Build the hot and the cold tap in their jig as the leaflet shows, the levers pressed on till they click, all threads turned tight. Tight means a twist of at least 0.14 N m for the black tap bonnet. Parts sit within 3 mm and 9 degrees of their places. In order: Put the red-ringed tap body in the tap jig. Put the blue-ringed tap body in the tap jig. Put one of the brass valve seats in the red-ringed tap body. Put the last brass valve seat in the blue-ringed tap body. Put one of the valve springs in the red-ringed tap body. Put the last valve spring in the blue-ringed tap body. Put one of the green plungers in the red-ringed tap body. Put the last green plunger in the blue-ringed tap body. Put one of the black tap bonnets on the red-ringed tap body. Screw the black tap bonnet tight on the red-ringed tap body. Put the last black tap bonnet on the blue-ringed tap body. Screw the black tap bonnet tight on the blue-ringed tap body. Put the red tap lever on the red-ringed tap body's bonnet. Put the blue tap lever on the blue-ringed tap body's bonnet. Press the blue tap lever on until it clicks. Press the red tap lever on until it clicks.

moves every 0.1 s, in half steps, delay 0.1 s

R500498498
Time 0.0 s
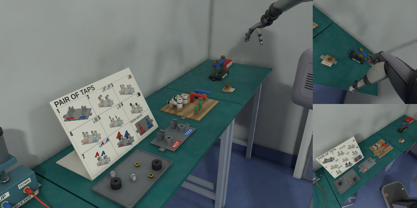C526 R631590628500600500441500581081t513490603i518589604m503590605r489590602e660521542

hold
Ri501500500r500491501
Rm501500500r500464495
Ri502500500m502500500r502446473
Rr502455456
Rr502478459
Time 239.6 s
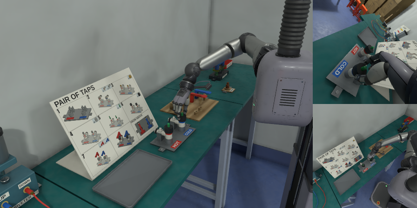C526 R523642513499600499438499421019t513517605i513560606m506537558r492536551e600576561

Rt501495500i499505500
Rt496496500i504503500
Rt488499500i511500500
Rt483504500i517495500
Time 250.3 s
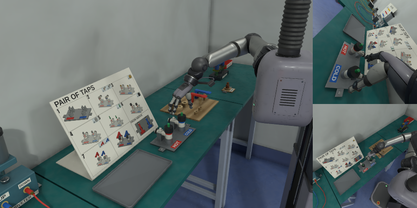C526 R523634513500600500414500449081t513491604i520588605m505588605r492534555e606576561

R513486537500494500500t500512500i500489500m500488500
R518494559500490500500t500513500i500489500m500488500
R524502579500486500500t500513500i500489500m500488500
R527506592500482500500t500506500i500489500m500488500
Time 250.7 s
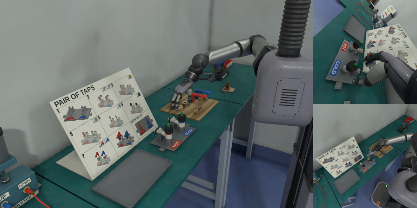C526 R525632519500600500416500446050t513509605i520572606m505572605r492534555e612578560

R531512602500480500500t500503500i500495500m500495500
R532514608502478500500t500503500i500494500m500495500
R534516612502478500500t500503499i500498499m500499499
R534516612502478500500t500501500i500498500m500498500
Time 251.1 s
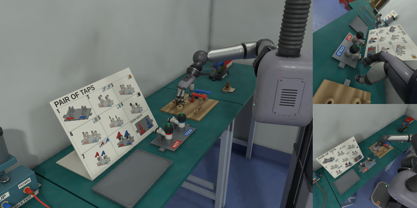C526 R530634537500600500423500436033t513517605i520563606m505562605r492534555e620583558

R534516612500478500500t500502500i500497500m500498500
R532516612502480498500t501508498i500495499m500495499r500500499
R532516612502480498500t500501500i500499500m500499500r500500501
R532514610502480500500m500501500
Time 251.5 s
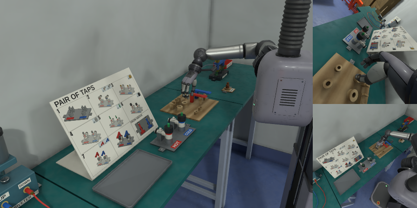C526 R536637558500600499432499427026t513520604i520558605m505559605r492534555e621583558

R531514604502480500500r500500501
R527510592502482500500
R521510573502486500500
R514506549502490500500t500499500
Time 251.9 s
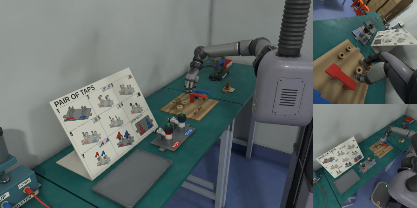C526 R542640577500600500441500419027t513520604i520559605m505560605r492534556e614580560

R508502524
R503500508
R500498500
hold
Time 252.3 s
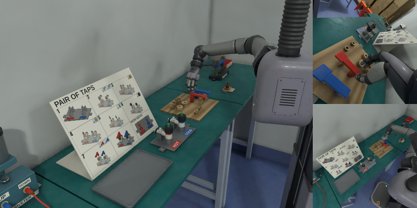C526 R544641584500600500445500416028t513519604i520559605m505560605r492534556e610578560

hold
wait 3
R498512498
R496524498
R498530498
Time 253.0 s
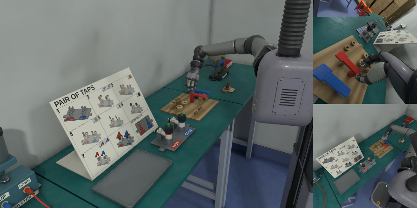C526 R544642584500600500445500416028t513519604i520559605m505560605r492534556e610578561

R498528498
R500518498
hold
R500500498
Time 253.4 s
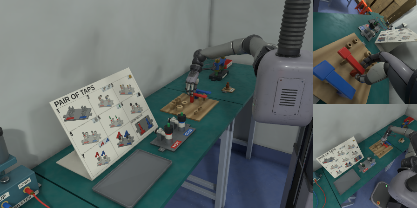C526 R543647584500600500445500416028t513519604i520559605m505560605r492534556e607578561

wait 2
Rt500505500i500495500m500496500
hold
Ri500495500m500496500
Rt500504500i500494500m500496500
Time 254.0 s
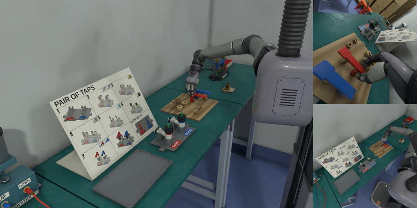C526 R543647584500600500445500416020t513523604i520555605m505556605r492534556e607578561

Rt500503500i500495500m500496500
Rt500503500i500494500m500496500
Rt500499500i500500499m500495500
Rt500502500i500497499m501500500
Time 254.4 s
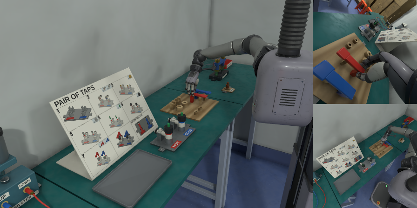C526 R543647584500600500445500416016t512524605i520551606m505553605r492534556e607578561

Rt501511497i499494498m500497498r500500499
Rt502520494i498490497m500494497r500500497
Rt503524491i498488496m499490496
hold
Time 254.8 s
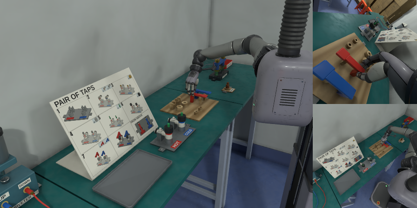C526 R543647584500600500445500416013t512525604i520551606m505552605r492534554e607578561

R500484496i498487495m499490495r500500498
R498460494r500500498
R490442479r500500498
R479436453
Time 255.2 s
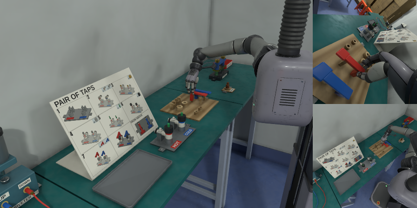C526 R543643584500600500445500416013t512526604i521550606m505552605r492534551e608578561

R467444424r500500498
R455460403
R448474391
R446482388r500501498
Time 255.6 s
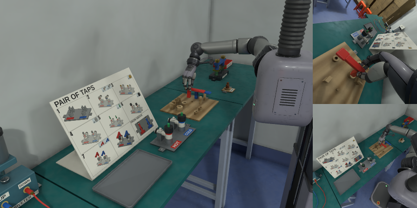C526 R537634570500600501445501416013t512526604i521550605m505552605r492534550e613579560

R446482386
R446482386
R446482386
R446482386m500491496r500501499
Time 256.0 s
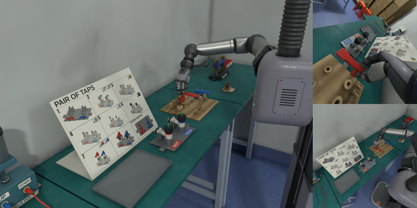C526 R527631550500600501445501416013t512526604i521550605m505552605r492535548e610578560

R446484386
R446484386
R446486386e430472497
R446486386e421470492
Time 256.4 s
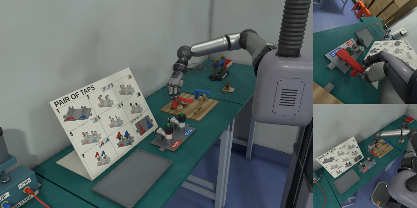C526 R517628529500600501445501416013t512526604i521550605m505552605r492536547e601572561

R446488386
R446488386
R450490391
R457490403
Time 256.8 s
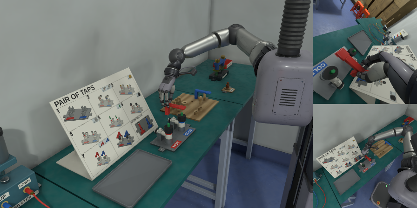C526 R507626509500600501445501416013t512526604i521550605m505552605r492536547e585565559

R465496424
R474506446
R485518465500502500500
R493526482
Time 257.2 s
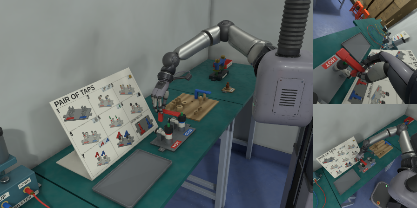C526 R501626496500600501445501416013t512526604i521550605m505552605r492536547e572560553

R497524492t504523491
R500516498
hold
hold
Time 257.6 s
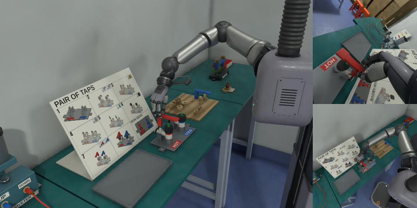C526 R500630495501600501444501417013t513526604i521550606m505552605r492536547e570561552

hold
hold
hold
R502498498
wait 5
R500504496498504500500
R500510494498510498500
R500514494498510496500
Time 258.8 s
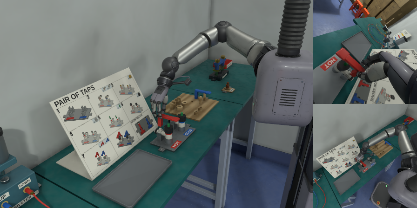C526 R500630495500600500444501417013t513526604i521550606m505552605r492536547e570561552

R498514496500508498500
R500516498
R500516498
hold
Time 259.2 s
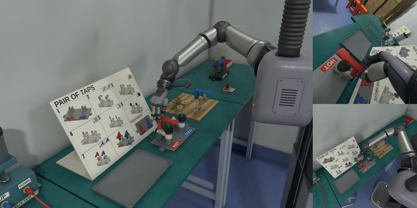C526 R500633494502600500440501420013t513526604i521550606m505552605r492536547e569561551

hold
hold
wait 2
Rt503513496i498493498m500495498
Rt500501500i500499500m500499500
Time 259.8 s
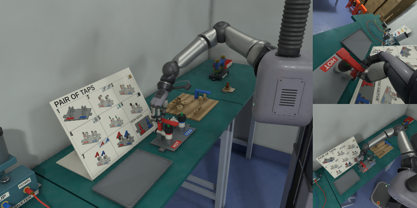C526 R500635494502600500440501420013t513526604i521550606m505552605r492536547e568561551

Rt500499500i500501500m500501500
Rt499498500i500502500m500503500
Rt500497500i500504500m500504500
Rt500494500i500509500m500507500r500499502
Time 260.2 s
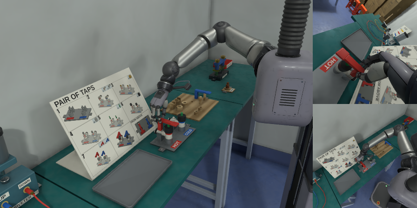C526 R500635494502600500440501420017t513523605i521552606m506553605r492536547e568561551

Rt500495499i500507499m500505500r500499504
Rt500497499r500498505
Ri499501500r500499505
Ri499500500r500499504
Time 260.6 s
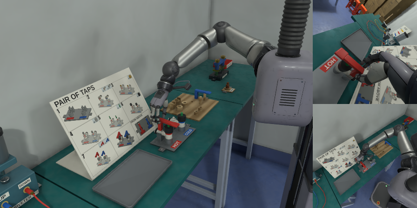C526 R500635494502600500440501420028t513519604i521560605m506559605r492534550e568561551

Rr500500503
Rt500500501r500500502
hold
hold
R500492498e504506504
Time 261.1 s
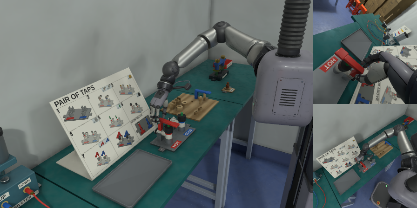C526 R500635494502600500440501420029t513518605i520559605m506559605r492534555e568561551

R500476500
R504466506
R509464515
R518472531
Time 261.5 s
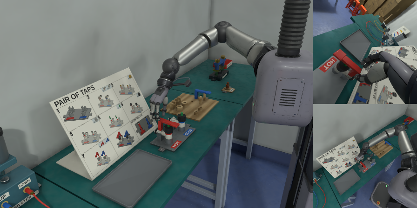C526 R500631495502600500440501420028t513519605i520559605m506559605r492534555e570561552

R528484550
R539496569500498500500
R548504587
R553510599500498500500
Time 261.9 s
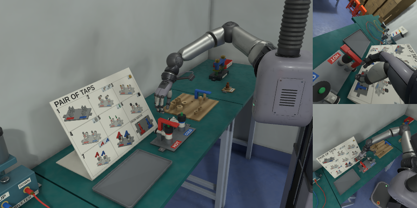C526 R505628505501600500440500420028t513519605i520559605m506559605r492534555e578562556

R554512604
R556514606502498500500
R556514606
R556514606502496500500
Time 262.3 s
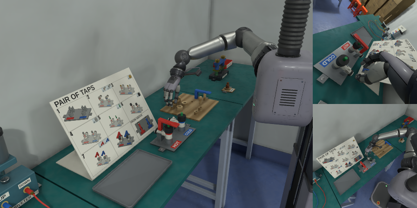C526 R515631524501600500441500420028t513519605i520559605m506559605r492534555e595569560

R556514606
R556514606
R554514606500498500500
R554514606
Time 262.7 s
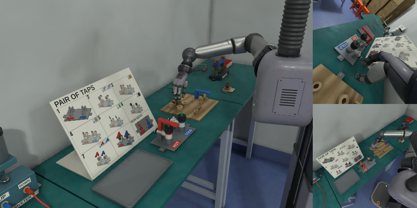C526 R525633544501600500442500419028t513519605i520559605m506559605r492534555e608576561

R554516606
R556514606502498500500
R556514606
R555514604502498500500
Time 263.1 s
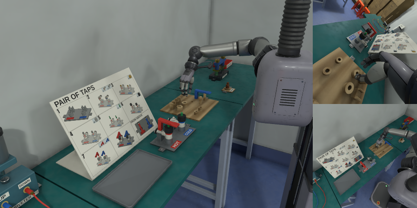C526 R535636564500600499443500418028t513519605i520559605m506559605r492534555e614580560

R554514604
R551514603500498500500
R549512599
R544510585502498500500
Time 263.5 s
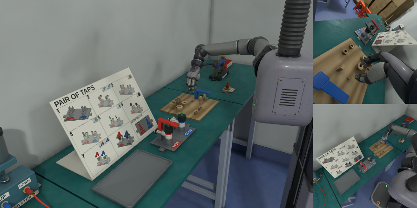C526 R545639583500600499444499417028t513519605i520559605m506559605r492534555e613580560

R535508568
R523504544
hold
R502498506
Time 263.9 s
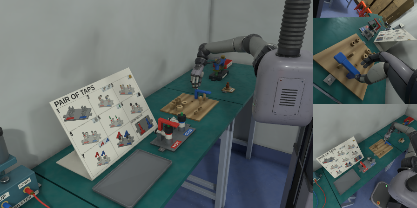C526 R551641595500600500444500417028t513519605i520559605m506559605r492534555e607577561

hold
hold
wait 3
R500512498500498500500
R498524498
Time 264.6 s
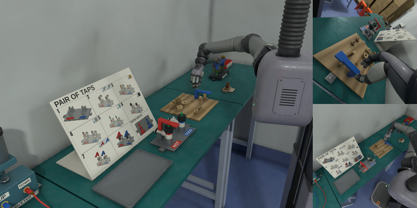C526 R551641595500600500444500417028t513519605i520559605m506559605r492534555e606577561

R498532498
R498528498
R500518498
hold
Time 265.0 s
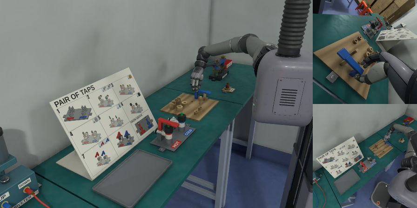C526 R551646595500600500445500416028t513519605i520559605m506559605r492534555e603577561

hold
hold
Rt500505500i500496500m500496500
Rt500506500
Rt500506500i500496500m500496500
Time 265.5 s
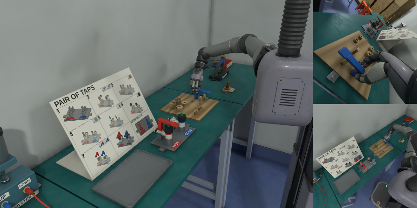C526 R551647596500600500445500416027t513519605i520559605m506559605r492534555e602577561

Rt500505500i500495500m500495500
Rt500505500
Rt500505500i500495500m500495500
Rt500505499i500499500m499499500
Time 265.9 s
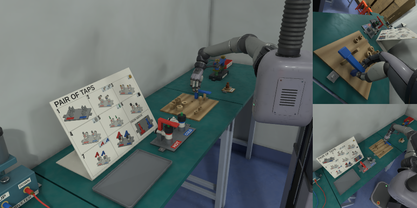C526 R551647596500600500445500416016t513525605i520554605m506554605r492534555e602577561

Rt501513495i499495498m499495497r500500499
Rt502521492i498491497m499491496r500500497
Rt502523491i498489496m499489495
R500494496i498488496
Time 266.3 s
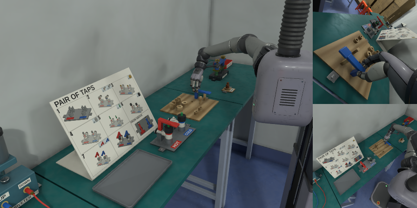C526 R551647596500600500445500416013t513528604i519553605m505553605r492534553e602577561

R500472494i499488496r500500498
R495448486r500500498
R483436461r500500498
R471440432
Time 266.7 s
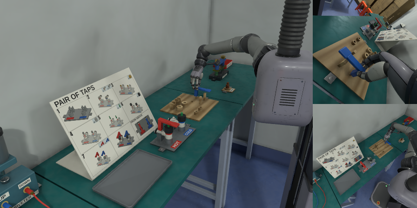C526 R550641594500600500445500416013t513528604i520553605m504553605r492534551e605577561

R457454405r500500498
R450470389
R448480381
R447484379r500501499
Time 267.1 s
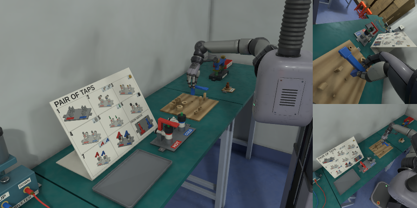C526 R543634578500600501445500416013t513527604i520553605m504553605r492534549e614580560

R447486379
R445486380
R445486378
R445486378r500501499
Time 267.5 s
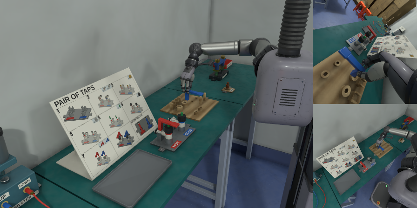C526 R533631556500600501445501416013t513527604i520553605m504553605r492535548e615581559

R445486378
R447488379
R450488383e440466506
R452488393e440468502
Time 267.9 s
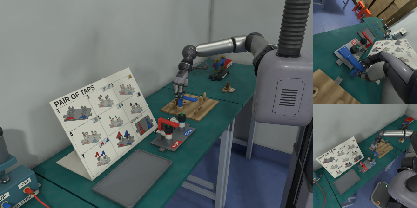C526 R523629534500600501445501416013t513527604i520553605m504553605r492536547e608576561

R460492411
R469496432
R481506455
R490516475
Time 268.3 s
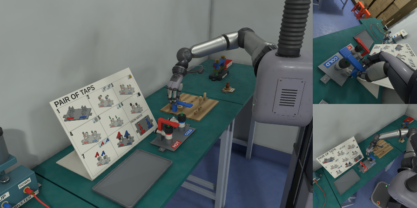C526 R516628519500600500445500416013t513527604i520553605m504553605r492536547e597570561

R497516488
R500508494
hold
hold
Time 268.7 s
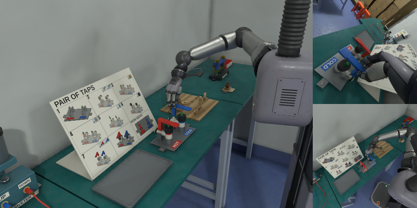C526 R516630517500600500445500416013t513527604i520553605m504553605r492536547e594569560

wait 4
R498504500498498500500
R496510500496498498500
R498516500496498498500t501521491i498488495m501489495r499501499
R498516498
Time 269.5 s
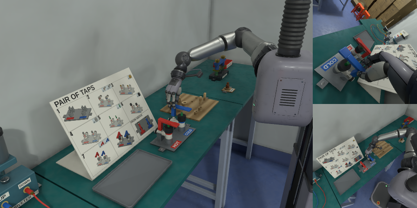C526 R515631517500600499446499416013t513527604i520553605m504553605r492536547e594569560

R500516498498498500500
R500514498t502522491i498489496m499490496
R502510498
hold
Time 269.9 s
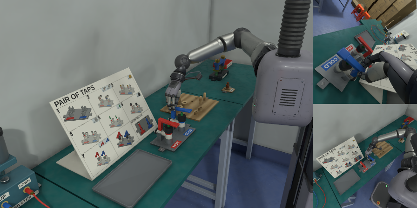C526 R515634517500600497447498415013t511527604i520551605m507553605r491537546e593570560

hold
R500500498
hold
Rt504522492
hold
Rt502512497i499495499m499495498
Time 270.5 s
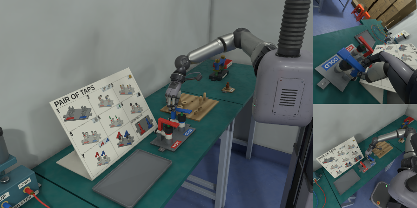C526 R515635517500600497447498415013t511527604i520552605m506553605r491537546e593570560

Rt499500500i500499500m500499500
Rt499499500i500501500m500502500
Rt499498500i500503500m500503500
Rt500497500i500504500m500504500
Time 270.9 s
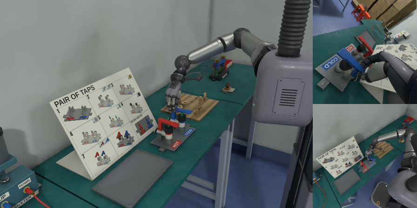C526 R515635517500600497447498415016t511525605i520553605m506554605r491537546e593570560

Rt500494500i500506500m500505500r500499502
Rt501495500i500504500r501498505
Ri500503500m499502500r501498506
Rr501498506
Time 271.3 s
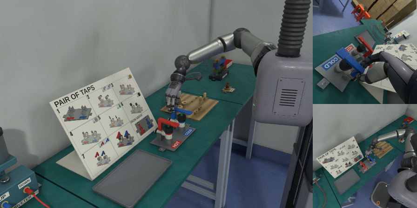C526 R515635517500600497447498415026t511520605i520558605m506559605r491535548e593570560

Rr500499504
R500498498r500500503
hold
R500490498502500500500
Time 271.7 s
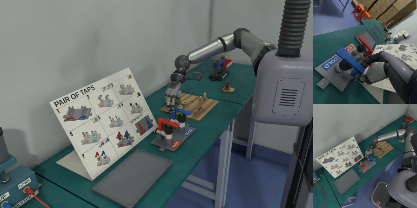C526 R515635517500600497447498415028t512519605i520559605m505559605r492534555e593570560

R500478498
R500468498504500500500
R502468498504500500500
R502476496
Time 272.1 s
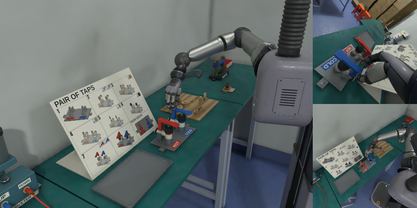C526 R515631518500600499447499415028t512519605i520559605m505559605r492534555e593569560

R502486496502500500500
R500494498
hold
hold
